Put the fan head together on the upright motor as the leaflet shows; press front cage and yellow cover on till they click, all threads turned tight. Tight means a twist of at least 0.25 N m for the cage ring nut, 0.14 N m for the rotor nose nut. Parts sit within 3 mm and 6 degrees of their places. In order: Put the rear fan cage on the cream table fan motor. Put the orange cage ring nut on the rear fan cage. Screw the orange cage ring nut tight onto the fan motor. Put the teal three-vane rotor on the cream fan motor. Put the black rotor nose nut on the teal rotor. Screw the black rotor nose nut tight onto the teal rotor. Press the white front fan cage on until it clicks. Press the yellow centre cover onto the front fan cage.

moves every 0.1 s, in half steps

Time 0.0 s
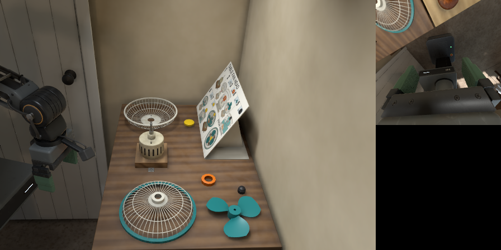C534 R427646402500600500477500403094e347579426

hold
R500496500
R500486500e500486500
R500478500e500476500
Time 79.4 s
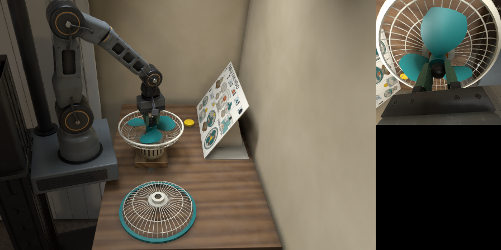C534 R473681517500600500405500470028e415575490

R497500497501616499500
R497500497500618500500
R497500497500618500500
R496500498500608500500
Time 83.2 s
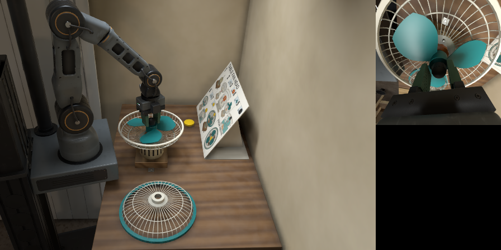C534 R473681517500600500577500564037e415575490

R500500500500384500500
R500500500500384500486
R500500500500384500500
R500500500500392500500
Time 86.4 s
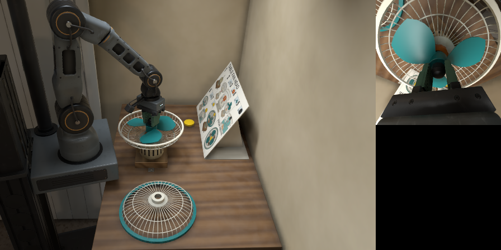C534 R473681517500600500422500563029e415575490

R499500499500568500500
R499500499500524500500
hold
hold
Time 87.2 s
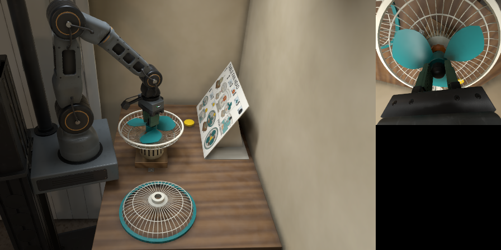C534 R473681517500600500434500575032e415575490

R499500499500446500500
R500500500500404500500
R501500501500386500500
R500500500500384500500
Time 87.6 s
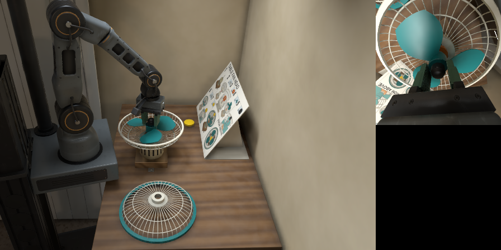C534 R473681517500600500401500514037e415575490

R500500500500384500500
R500500500500384500500
R500500500500384500500
R500500500500384500500
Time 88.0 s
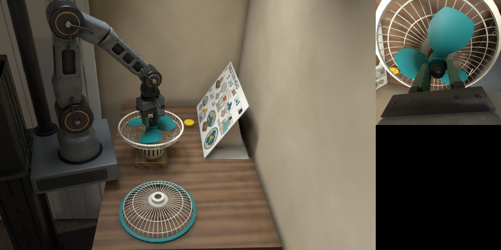C534 R472681517500600500426500432037e415575490

R500500500500384500500
R500500500500384500500
R501500499499384501500
R501500499497384500500
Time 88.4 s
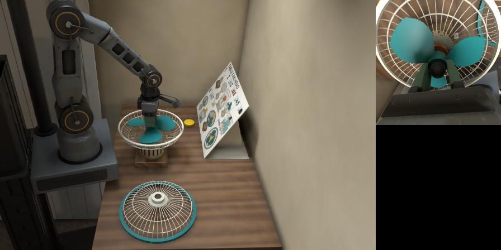C534 R473681517500600500506500400037e415575490

R500500500500384500500
R499500501500384500500
R500500500500384500500
R500500500500384500500
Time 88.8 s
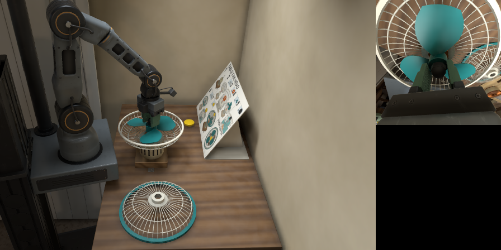C534 R473681517500600500581500441037e415575490

R500500500500384500500
R500500500500384500500
R500500500500384500500
R500500500499384499500
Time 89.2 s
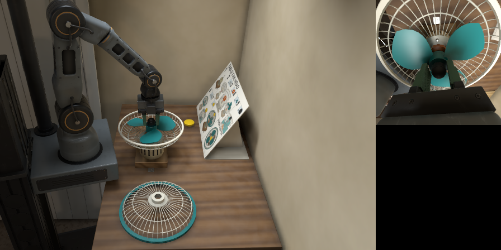C534 R473681517500600501599500515037e415575490

R500500500499384499500
R500500500499384501500
R501500499499384501500
R501500499500384500487
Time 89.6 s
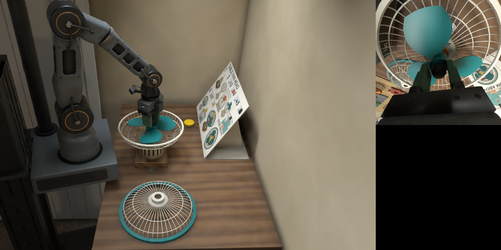C534 R473682517500600500542500591037e415575490

R500500500500384500500
R500500500500392500500
R500500500500436500500
R500498500500490500500
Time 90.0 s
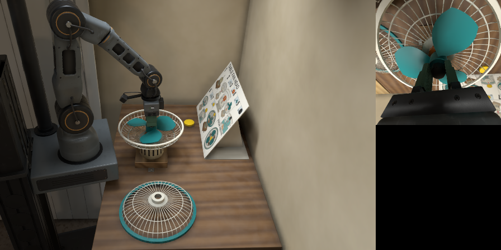C534 R473682517500600500482500598029e415575490

R499498499500548500500
R499498499500594500500
R499498499500614500500
R499498499500618500500
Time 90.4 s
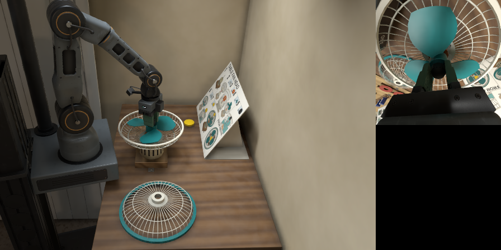C534 R473682517500600500549500587029e415575490

R499498499500618500500
R499498499500618500500
R499500499501618499500
R499500499501618499500
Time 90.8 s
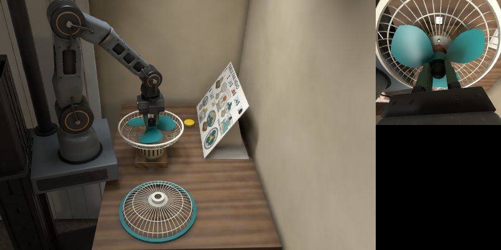C534 R473682517500600500596500528029e415575490

R499498499500618500500
R499498499500618500500
R499498499500618500500
R499498499500616500500
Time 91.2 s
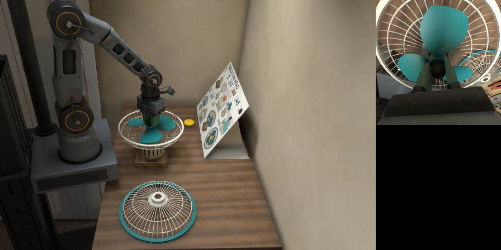C534 R473682517500600500575500434029e415575490

R499498499500616500500
R499498499500618500500
R499498499500618500500
R499500499501618499500
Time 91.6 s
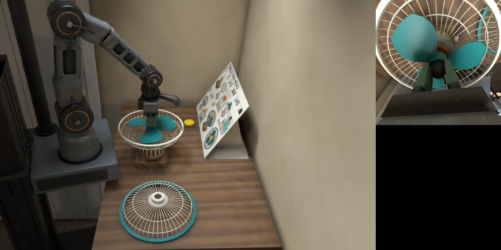C534 R473682517500600500507500400029e415575490

R499500499501618499500
R499498499500618500500
R499498499501618501500
R497498500501616499500
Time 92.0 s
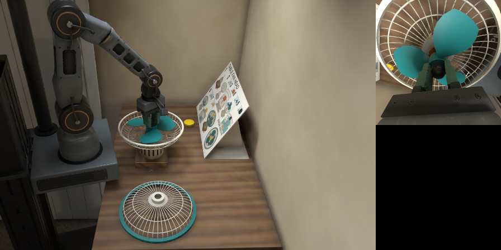C534 R473682517500600500420500440029e415575490

R499498499501616499500
R499498499500616500500
R499498499500616500500
R499498499501616499500
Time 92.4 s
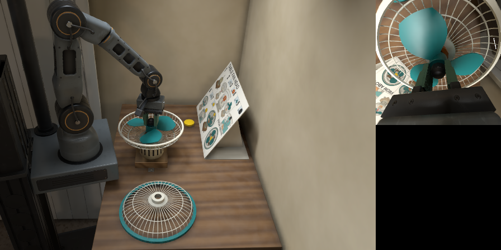C534 R473682517500600500401500514029e415575490

R499498499500618500500
R499498499500610500500
R499498499500566500500
R499498499500522500500
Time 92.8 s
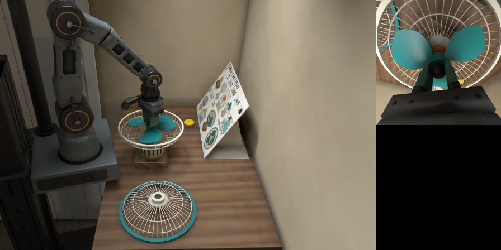C534 R473682517500600500436500577029e415575490

R499498499500504500500
hold
R499498499500498500510
R499498499500496500508
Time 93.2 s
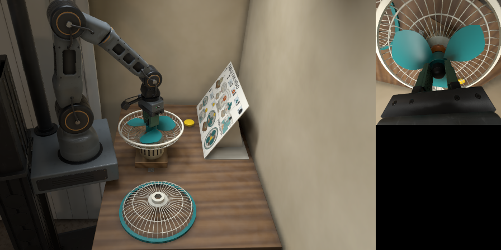C534 R473682517500600500437500577029e415575490

R499498499500494500500
R499498499500494500500
R499498499500492500500
R500500500500480500500
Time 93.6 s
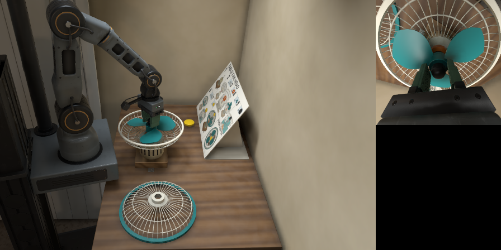C534 R472682517500600500434500575039e415575490

R501500501500466500500
R501500501500462500500
R500500500500462500500
R500500500500460500500
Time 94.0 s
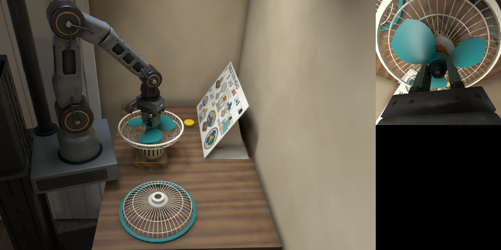C534 R473682517500600500414500551037e415575490

R500500500500456500500
R500500500500430500500
R500500500499400501500
R500500500499386501500
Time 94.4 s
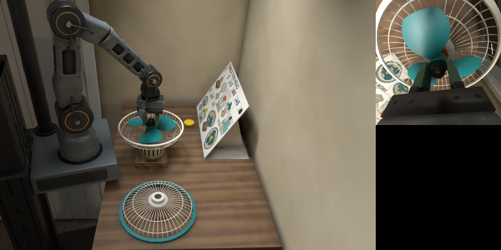C534 R473682517500600500400500492037e415575490

R500500500500384500500
R500500500500384500500
R500500500500384500500
R500500500500384500500
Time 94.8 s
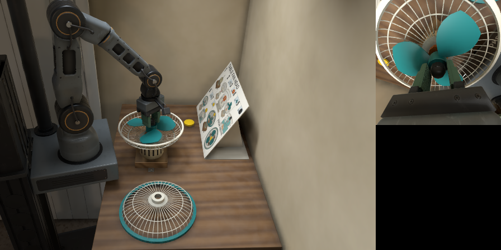C534 R473682517500600500443500418037e415575490

R501500499500384500500
R500500500500384500500
R500500500499384501500
R500500500499384501500
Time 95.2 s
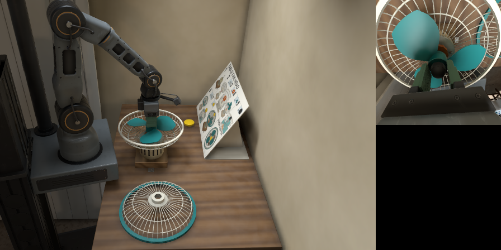C534 R473682517500600500527500404037e415575490

R500500500500384500500
R500500500500384500500
R500500500500384500500
R500500500500384500500
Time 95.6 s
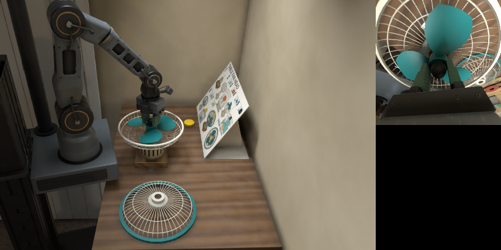C534 R473682517500600500592500460037e415575490

R500500500500384500500
R500500500500384500500
R500500500500384500500
R500500500499384499500
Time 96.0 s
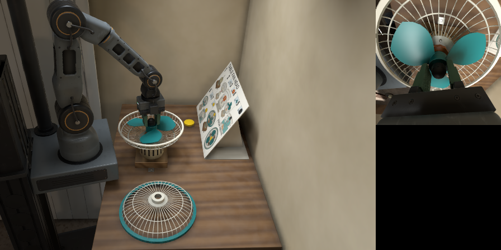C534 R473682517500600500589500546037e415575490

R500498500499384499500
R500498500500384500500
R501500499500384500487
R501500499500384500500
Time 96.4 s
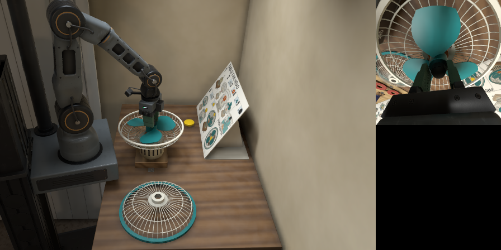C534 R473682517501600500531500595037e415575490

R500500500499392501500
R500500500500436500500
R500500500500490500500
R499500499500550500500
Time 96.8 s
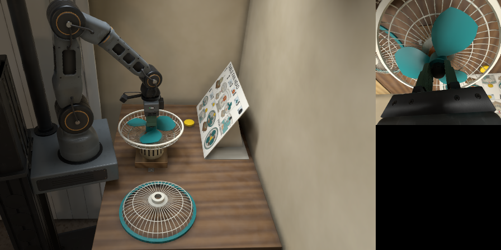C534 R473682517500600500489500599027e415575490

R499500499500594500500
R499500499500614500500
R499500499500618500500
R499500499500616500500
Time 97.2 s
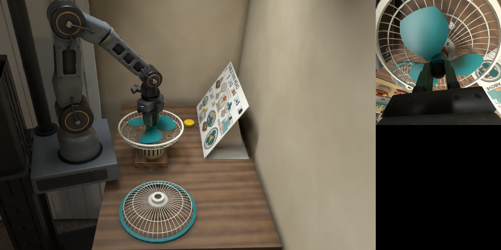C534 R473682517500600500567500574027e415575490

R499500499500616500500
R499500499500618500500
R499500499500618500500
R499500499501618499500
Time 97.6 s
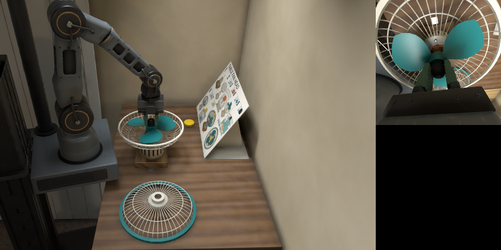C534 R473682517500600500600500495027e415575490

R499500499501618499500
R499500499500618500500
R499500499500618500500
R499500499500618500500
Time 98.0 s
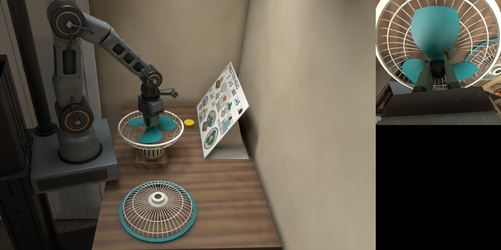C534 R473682517500600500558500419027e415575490

R499500499500616500500
R499500499500616500500
R499500499500618500500
R499500499500618500500
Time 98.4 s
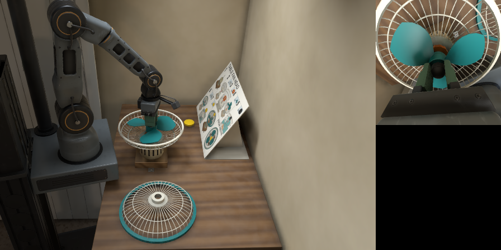C534 R473682517500600500474500403027e416575490

R499500499500616500500
R499500499501616499500
R499500499501618499500
R499500499500618500500
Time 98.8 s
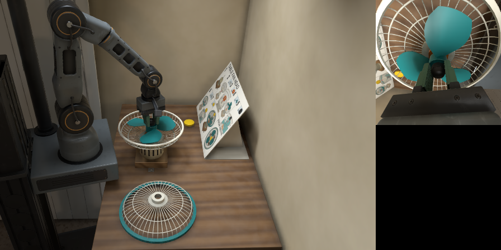C534 R473682517500600500409500460027e415575490

R499500499500616500500
R499500499501616499500
R499500499501616499500
R500500500500618500500
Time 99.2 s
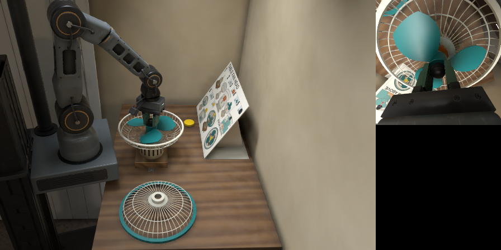C534 R473682517500600500411500545027e415575490

R500500500500610500500
R500500500500568500500
hold
hold
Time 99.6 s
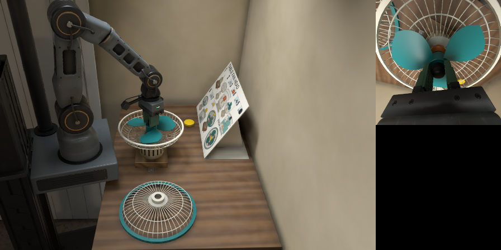C534 R473682517500600500437500577027e416575490

hold
R500500500500498500510
R500500500500494500500
R500500500500494500500
R500500500500488500500
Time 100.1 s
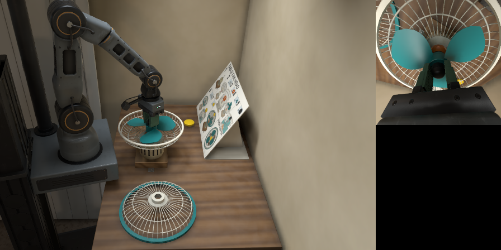C534 R473682517500600500434500575031e416575490

R500500500500452500500
R500500500500414500500
R500500500500396500500
R500500500500394500500
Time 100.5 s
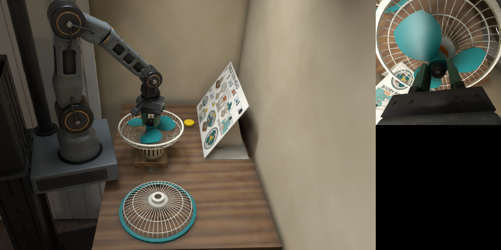C534 R473682517500600500402500520037e416575490

R500500500500394500500
R499500499500394500500
R499500499500394500500
R500500500500394500500
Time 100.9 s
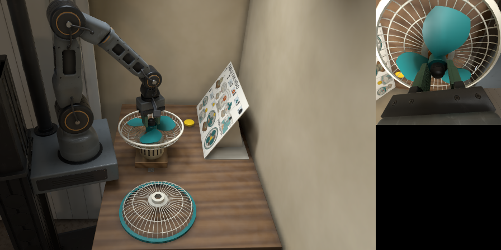C534 R472682517500600500412501452037e415575490

R501500501500392500500
R500500500499394501500
R500500500499394501500
R500500500500394500500
